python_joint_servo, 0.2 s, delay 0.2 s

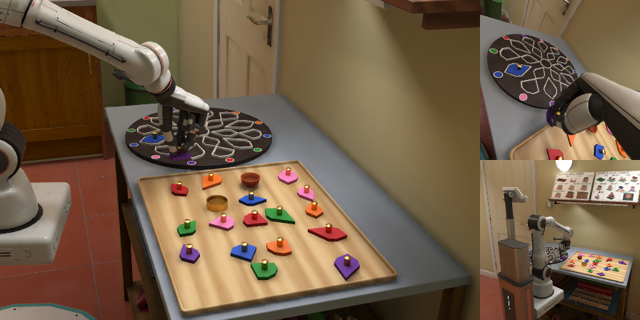R joints -5 -11 128 25 48 -79, 484 145 88, -1 -1 -100, 67 74 -2, 4, tips 22 50 177, 34 74 177, 10 77 178, -15 61 80, -31 59 73. Torso joints 359. Base. Camera 508 -1400 789, 8 90 -43, 100 -8 2
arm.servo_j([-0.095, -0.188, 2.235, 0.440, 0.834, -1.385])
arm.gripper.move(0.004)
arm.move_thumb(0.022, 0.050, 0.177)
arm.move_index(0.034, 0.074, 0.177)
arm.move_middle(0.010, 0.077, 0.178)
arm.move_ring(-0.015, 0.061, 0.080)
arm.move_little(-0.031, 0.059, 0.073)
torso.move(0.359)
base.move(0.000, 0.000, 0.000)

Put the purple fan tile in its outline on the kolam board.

arm.servo_j([-0.389, -0.180, 2.231, 0.195, 0.568, -0.655])
arm.gripper.move(0.000)
arm.move_thumb(0.021, 0.058, 0.175)
arm.move_index(0.032, 0.072, 0.177)
arm.move_middle(0.009, 0.071, 0.176)
arm.move_ring(-0.015, 0.062, 0.079)
arm.move_little(-0.030, 0.059, 0.074)
